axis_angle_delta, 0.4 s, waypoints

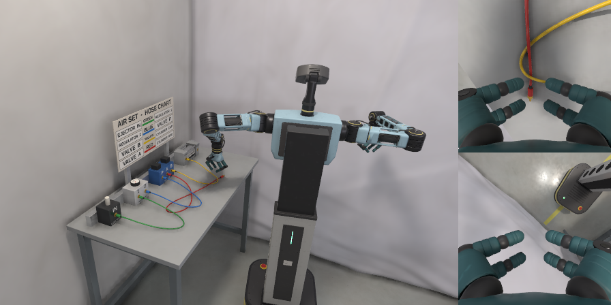R 318 -409 240, 0 0 -100, -50 87 0, 26, tips 19 -21 109, 19 22 109, -19 21 109, -19 -21 109. L 175 479 62, 1 1 -100, 45 89 1, 26, tips 19 21 109, 19 -21 109, -19 -21 109, -19 21 109. Base. Camera -1480 145 971, 90 14 -42, 17 -98 4

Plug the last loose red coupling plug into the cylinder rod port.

right position: 0.0 0.0 0.0; rotation: 0.90 -0.44 -0.06 0.1; gripper: 2.6; thumb: 0.0 -0.1 0.0; index: 0.0 0.0 0.0; middle: 0.0 0.0 0.0; ring: 0.0 0.0 0.0
left position: 3.9 -2.9 -6.0; rotation: -0.20 0.16 -0.97 1.8; gripper: 2.6; thumb: 0.0 0.0 0.0; index: 0.0 -0.1 0.0; middle: 0.0 -0.1 0.0; ring: 0.0 0.0 0.0
